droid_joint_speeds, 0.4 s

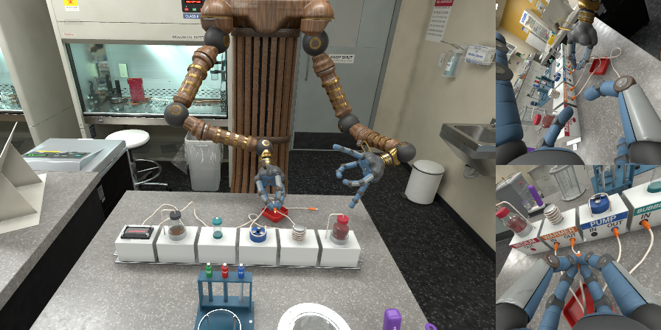R joints 31 54 -121 104 -16 -73 -105, 673 45 107, 84 16 -51, -39 -46 -79, 6, tips 0 -12 179, 13 1 180, 0 14 179, -13 0 180. L joints 80 27 -65 88 94 -94 3, 615 309 201, 20 -91 -37, -98 -18 -8, 35, tips 0 27 163, 146 0 157, 0 -27 163, -146 0 158. Torso joints 490. Base. Camera 1659 -47 812, -88 -2 -47, -3 100 2

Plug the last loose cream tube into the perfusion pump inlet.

[-0.22, 0.11, 0.01, -0.32, 0.31, -0.08, -0.43, 1.00, 0.000, 0.000, 0.000, 0.000, 0.000, 0.000, 0.000, 0.000, 0.000, 0.000, 0.000, 0.000, 0.06, 0.02, -0.05, 0.14, -0.22, 0.01, 0.75, 0.82, 0.000, 0.000, 0.000, 0.000, 0.000, 0.000, 0.000, 0.000, 0.000, 0.000, 0.000, 0.000, 0.000, 0.000, 0.000, 0.000]
